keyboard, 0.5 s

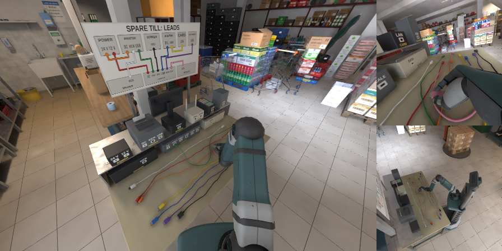R 209 735 647, -47 59 66, 81 -1 58, 0, tips 10 35 123, 16 60 125, 6 38 71. Base. Head -3 39. Camera 770, 0 63 77, 100 0 0

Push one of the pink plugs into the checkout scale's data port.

> f19 s1
